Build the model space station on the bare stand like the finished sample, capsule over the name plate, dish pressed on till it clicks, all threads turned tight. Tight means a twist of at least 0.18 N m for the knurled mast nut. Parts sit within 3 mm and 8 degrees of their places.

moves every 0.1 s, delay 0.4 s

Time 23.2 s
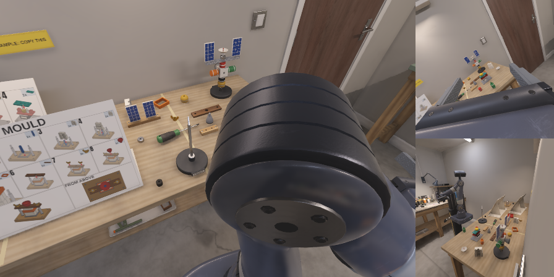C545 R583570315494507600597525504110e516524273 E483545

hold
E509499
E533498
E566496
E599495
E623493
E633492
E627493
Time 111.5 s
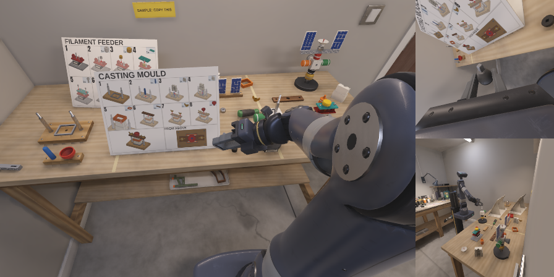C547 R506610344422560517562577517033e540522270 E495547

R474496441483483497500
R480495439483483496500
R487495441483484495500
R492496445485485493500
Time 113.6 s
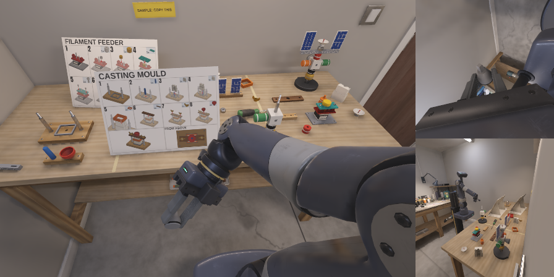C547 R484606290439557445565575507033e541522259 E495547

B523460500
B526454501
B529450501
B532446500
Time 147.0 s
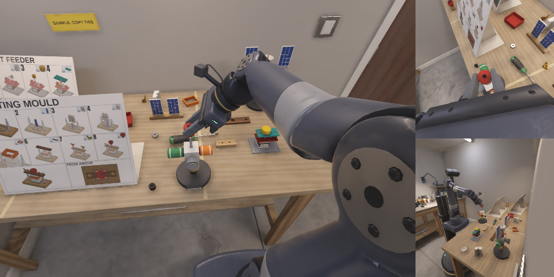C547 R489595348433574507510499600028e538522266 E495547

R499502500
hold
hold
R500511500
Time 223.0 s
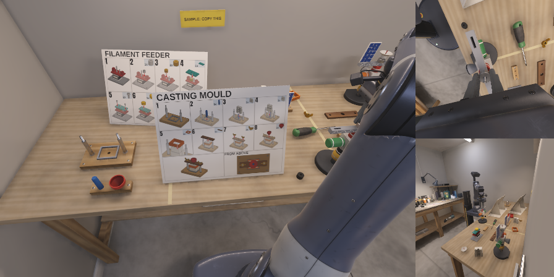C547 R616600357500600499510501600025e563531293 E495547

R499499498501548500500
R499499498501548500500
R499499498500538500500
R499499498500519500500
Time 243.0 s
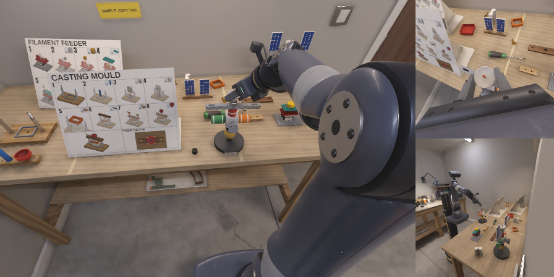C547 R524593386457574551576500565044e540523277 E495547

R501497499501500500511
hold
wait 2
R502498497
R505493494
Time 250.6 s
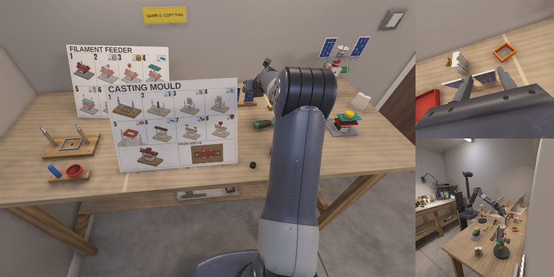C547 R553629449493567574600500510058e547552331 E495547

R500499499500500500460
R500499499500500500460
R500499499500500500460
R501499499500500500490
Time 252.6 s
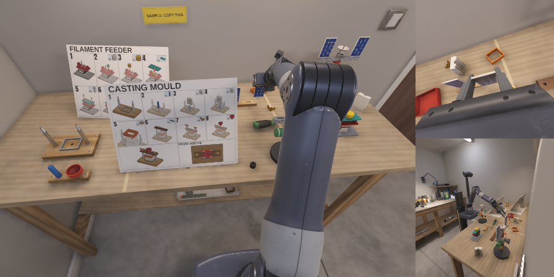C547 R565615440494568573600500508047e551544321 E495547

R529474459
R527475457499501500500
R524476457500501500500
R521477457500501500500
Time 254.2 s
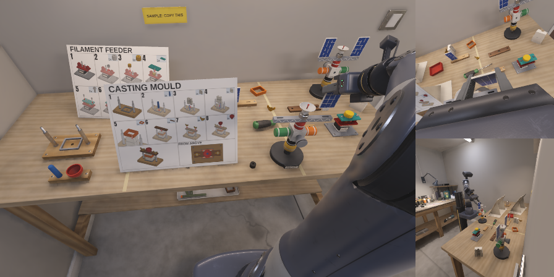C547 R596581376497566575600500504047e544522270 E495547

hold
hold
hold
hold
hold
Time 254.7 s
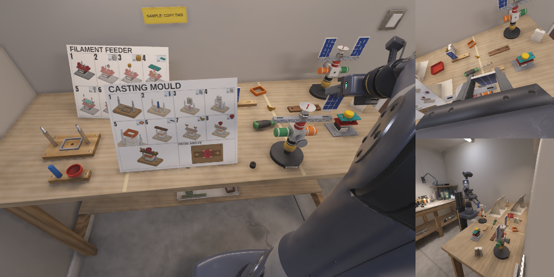C547 R596580374497566575600500504047e543522269 E495547

hold
hold
R500500500
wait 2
R499501497
R498502494
R498503494500499500500
R498504496
R499505498
R500504499
R500505500
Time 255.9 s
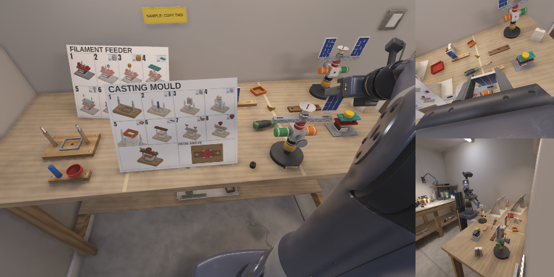C547 R595581372497566575600500504047e543522268 E495547

R500505500
hold
hold
hold
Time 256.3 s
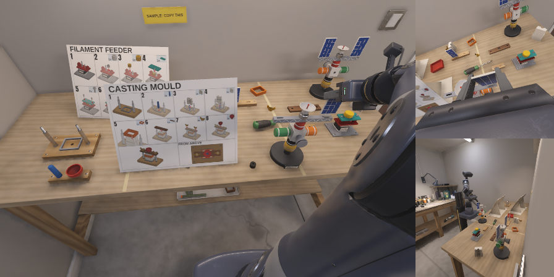C547 R595583371496566575600500504047e543522268 E495547

R500503500
R500506499
hold
hold
hold
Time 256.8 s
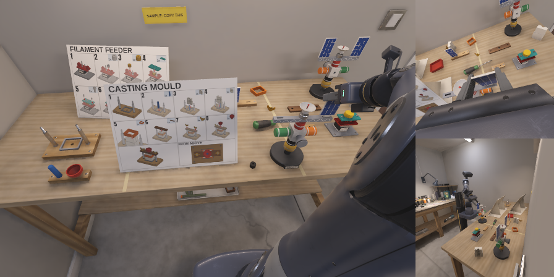C547 R595585372496566575600500505047e543522268 E495547

R500502500
R500503500
hold
hold
R500503500500500500510
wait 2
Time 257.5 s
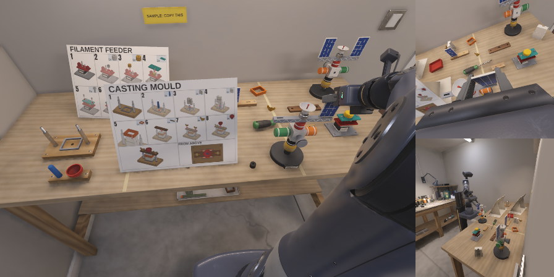C547 R595586372496566575600500504047e543522269 E495547

hold
R500495495
R501488487
R501481479
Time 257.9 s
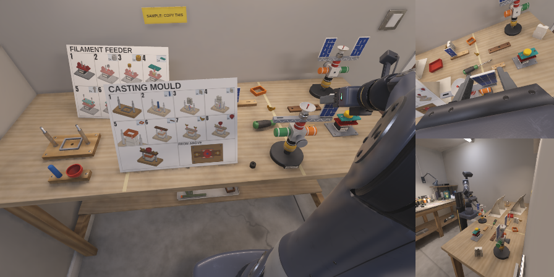C547 R595586371496566575600500504057e543522269 E495547

R502477474
R501477476
R501481482
R501488489
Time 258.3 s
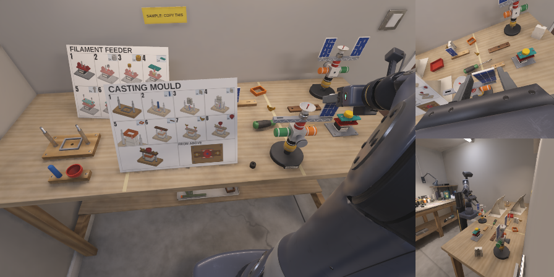C547 R595582367496566575600500504057e540522265 E495547

hold
hold
hold
hold
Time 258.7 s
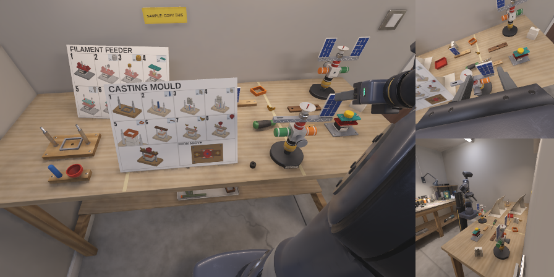C547 R596574359497565576600500504057e535522260 E495547

R498496508502499499500
R495491518506498498500
R491485530510496498500
R487480539513495498500
R484477545515495497500
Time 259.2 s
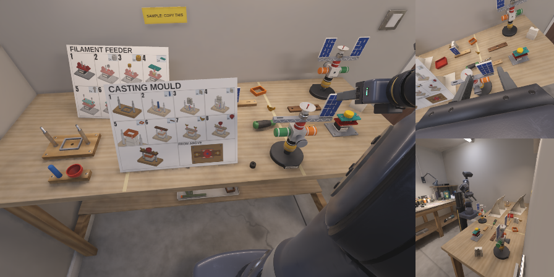C547 R596574359496565576600500505057e535522261 E495547

R482475547516496497500
R480474547517497498500
R478474546517498500500
R476474545516499500500
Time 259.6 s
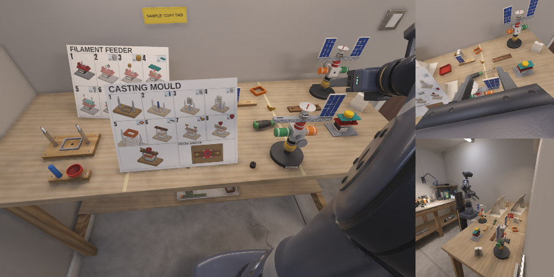C547 R591567373494553584599496510057e539522264 E495547

R474476545515500501500
R471479545514502502500
R469483543512503503500
R466489541510504504500
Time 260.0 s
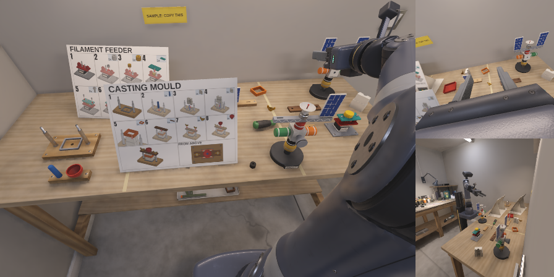C547 R583556393491532594599490512057e543522270 E495547

R464496539507504505503
R461505534502504506500
R459510530499504506500
R462512523498504505500
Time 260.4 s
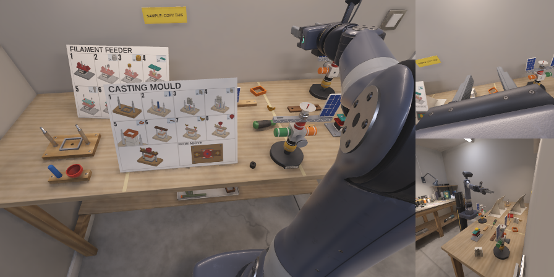C547 R570548413494513599599491508057e544523279 E495547

R467513518497503504500
R477509511498502503500
R485505506499501502500
R494502501
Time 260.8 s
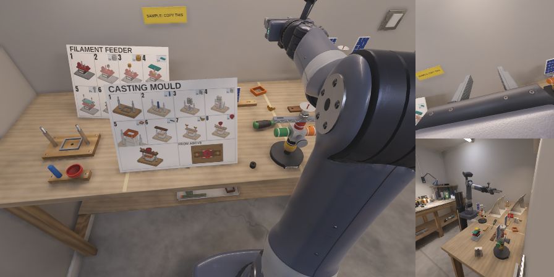C547 R553550427499511599600499501060e541526289 E495547

R498500500
R500499499500500500500
hold
hold
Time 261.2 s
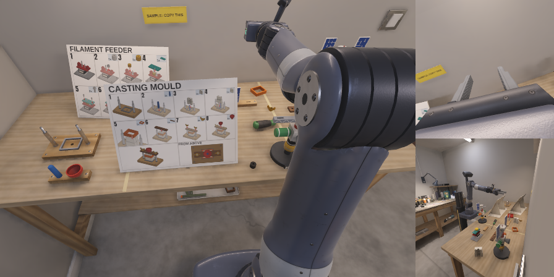C547 R544554432501514599600503498060e540527292 E495547

B502496500
B505488500
B508478500
B512469500
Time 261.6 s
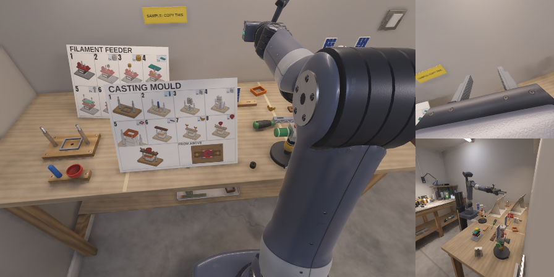C547 R544554432501514599600503498060e539527292 E495547

R503500500 B515462500
B518455501
B520450501
B522444500
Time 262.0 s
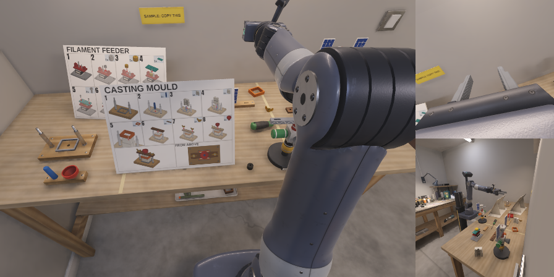C547 R545554432502514599600503498060e540527293 E495547

B524440500
B525437501
B525436501
B525435500
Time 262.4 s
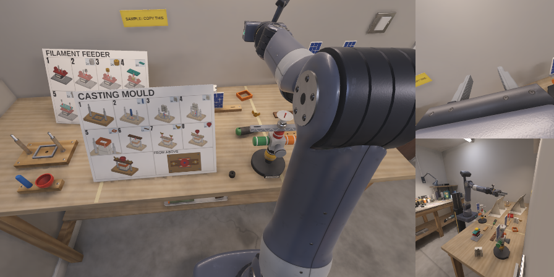C547 R544554432501514599600503498060e543527294 E495547

B525437500
B524439501
B523442501
B521448500
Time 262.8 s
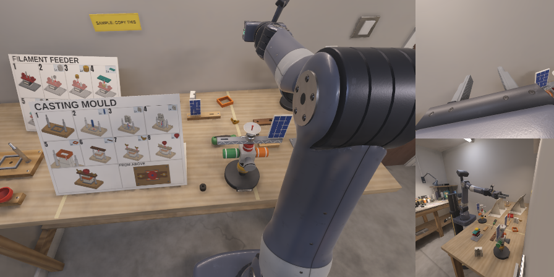C547 R544554432501514599600503498060e543527294 E495547

B519454500
B516460500
B513467500
B509475500
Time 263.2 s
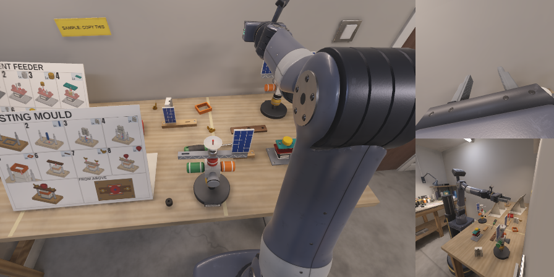C547 R544554432501514599600503498060e542527293 E495547

B506485500
B503493500
hold
hold
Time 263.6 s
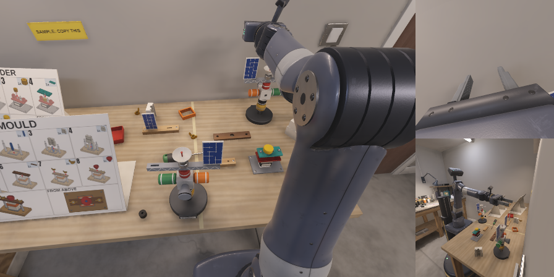C547 R544554432501514599600503498060e540527292 E495547

hold
hold
R493503502499500501500
R484506505498501502500
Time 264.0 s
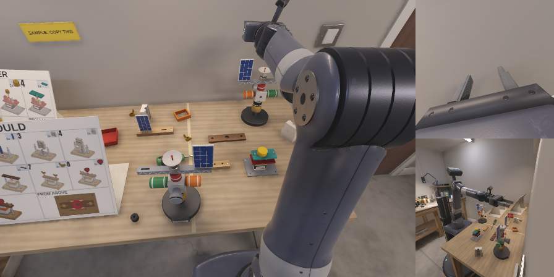C547 R544554432501514599600503498060e539527292 E495547

R474510508498502503500
R467513509497503503500
R463515508497503503500
R461516506497503503500
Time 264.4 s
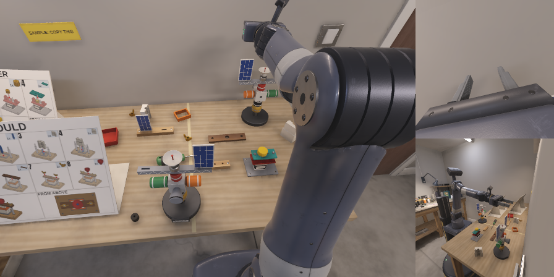C547 R542555433501514599600504498060e538527294 E495547

R460518503496503503500
R457521501494503502500
R455525497492502502500
R455529494490501502500
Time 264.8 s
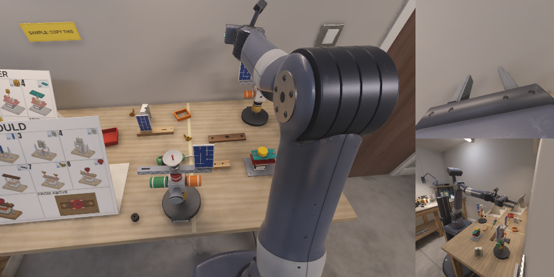C547 R528561437505519598599508494060e533529299 E495547

R454532490489500501500
R454532486488499500500
R456533483487499500500
R456532480486498500500
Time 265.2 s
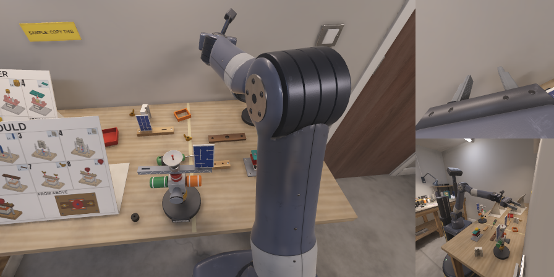C547 R509571437508529595599511489060e525532303 E495547

R457532478486497500500
R459531476487496499500
R459531473487496499500
R461529472487496499500
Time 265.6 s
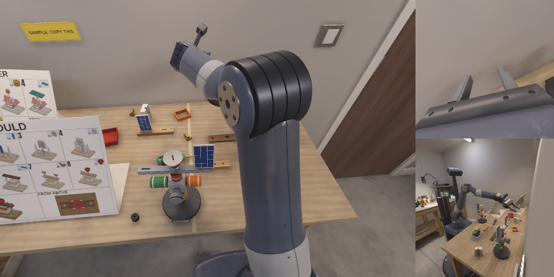C547 R489585431507546589599509487060e517535306 E495547

R463527470486495499500
R464525469487494498500
R466524468487494498500
R467524467487494499500
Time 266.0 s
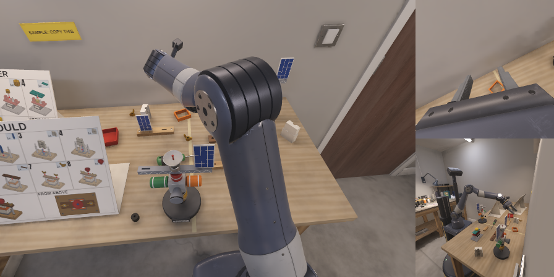C547 R471599421504562578599505491060e510538307 E495547

R470521468488493499500
R473519469489493499500
R479514474491495499500
R486509481494497499500
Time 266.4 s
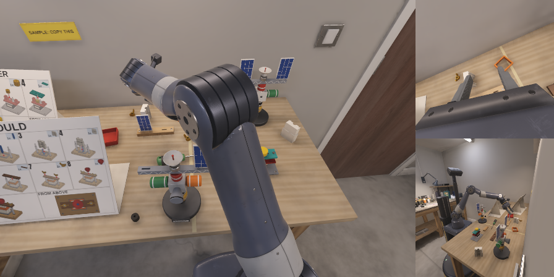C547 R455610408500576565600501499060e503541306 E495547

R491506487496498500500
R494504491497498500500
R498501495
hold
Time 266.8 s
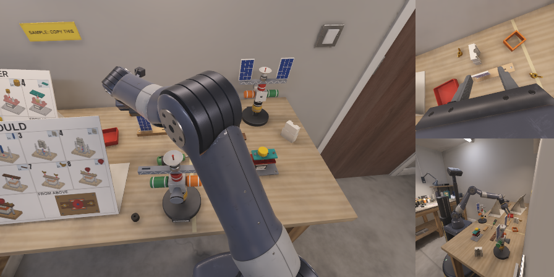C547 R444618396496585553600500507060e499543305 E495547

hold
hold
hold
hold
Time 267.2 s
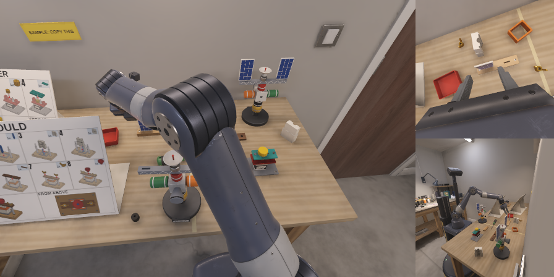C547 R441620393496587550600500509060e498543305 E495547

hold
hold
R502498499
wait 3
R501506504
R501513508
R501519512
